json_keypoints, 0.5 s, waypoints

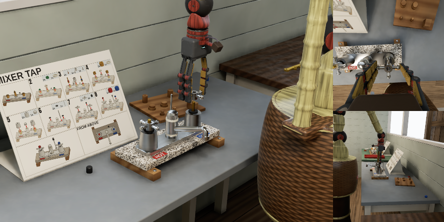R 399 181 177, -1 -1 -100, 18 -98 1, 71. Base. Camera -808 1242 810, 72 -57 -40, -60 -80 4
{"arm": {"points": [400.2, 181.8, 297.0, 391.4, 225.7, 176.7, 407.3, 136.0, 177.3]}, "base": [0.0, 0.0, 0.000]}

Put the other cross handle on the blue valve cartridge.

{"arm": {"points": [399.9, 180.1, 285.4, 391.9, 219.5, 165.2, 406.3, 138.9, 165.6]}, "base": [0.0, 0.2, 0.000]}
